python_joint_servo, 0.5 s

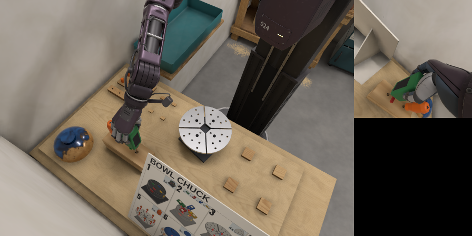R joints 100 14 -123 62 86 -40 41, 674 -51 235, 1 -6 -100, 97 26 -1, 37, tips 12 14 105, 18 63 106, 4 63 105, -11 64 101, -23 59 92. Torso joints 802. Base. Camera 782 266 854, -35 -38 -86, -75 66 2
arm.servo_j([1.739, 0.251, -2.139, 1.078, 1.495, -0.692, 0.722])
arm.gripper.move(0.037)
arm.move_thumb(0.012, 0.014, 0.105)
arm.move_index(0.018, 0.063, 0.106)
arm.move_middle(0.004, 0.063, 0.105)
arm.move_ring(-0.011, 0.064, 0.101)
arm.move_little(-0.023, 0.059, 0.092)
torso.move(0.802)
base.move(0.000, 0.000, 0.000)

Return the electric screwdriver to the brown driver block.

arm.servo_j([1.671, 0.237, -2.147, 1.045, 1.442, -0.648, 0.753])
arm.move_thumb(0.012, 0.012, 0.105)
arm.move_index(0.018, 0.064, 0.105)
arm.move_middle(0.004, 0.065, 0.105)
arm.move_ring(-0.011, 0.066, 0.102)
arm.move_little(-0.023, 0.060, 0.092)
